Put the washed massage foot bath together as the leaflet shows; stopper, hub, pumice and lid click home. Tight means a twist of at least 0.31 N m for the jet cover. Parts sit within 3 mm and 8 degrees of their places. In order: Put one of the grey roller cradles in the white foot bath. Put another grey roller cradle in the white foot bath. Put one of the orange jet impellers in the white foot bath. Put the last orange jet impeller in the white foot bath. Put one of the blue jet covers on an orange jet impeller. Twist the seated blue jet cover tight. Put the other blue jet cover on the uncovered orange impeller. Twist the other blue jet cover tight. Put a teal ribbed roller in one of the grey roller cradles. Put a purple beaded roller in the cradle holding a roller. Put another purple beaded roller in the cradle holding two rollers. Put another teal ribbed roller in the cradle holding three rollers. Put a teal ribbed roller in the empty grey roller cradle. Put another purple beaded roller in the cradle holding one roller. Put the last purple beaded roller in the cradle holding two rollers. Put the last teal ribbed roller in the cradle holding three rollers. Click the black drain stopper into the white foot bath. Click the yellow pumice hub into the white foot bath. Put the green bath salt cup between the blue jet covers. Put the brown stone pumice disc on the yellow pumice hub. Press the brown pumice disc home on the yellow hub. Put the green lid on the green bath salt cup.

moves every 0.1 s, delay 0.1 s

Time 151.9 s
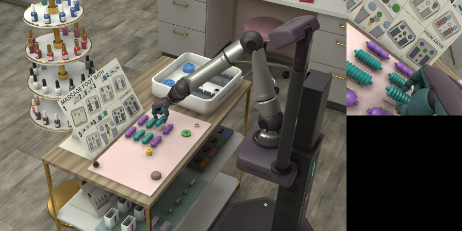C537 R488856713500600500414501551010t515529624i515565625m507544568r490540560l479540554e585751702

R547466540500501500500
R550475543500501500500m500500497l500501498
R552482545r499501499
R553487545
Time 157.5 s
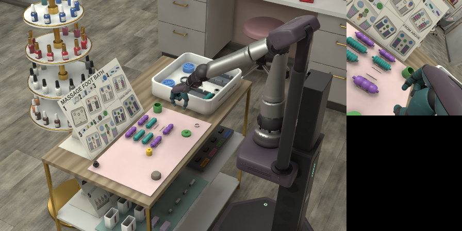C537 R508844718501600500414501552020t515523624i515571626m506543574r490540566l478539559e605745689

R473530468
R484529479
R493520489
R498511495
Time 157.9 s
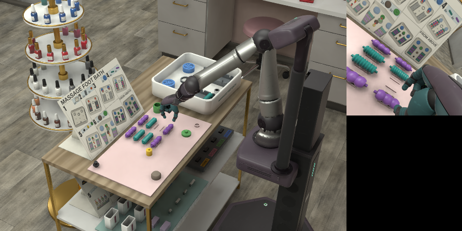C537 R498852707501600500413501550020t515523624i515571626m506543574r490540566l479539560e593748698

hold
hold
hold
hold
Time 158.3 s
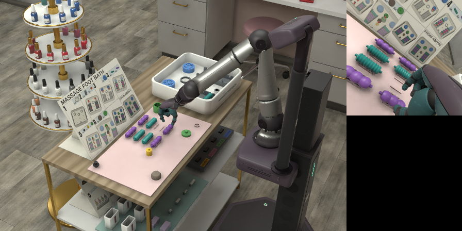C537 R496856706500600500413500550020t515523624i515571626m506543574r490540566l479539560e591749699

R502506500
R502513500
R502520500
R502522500
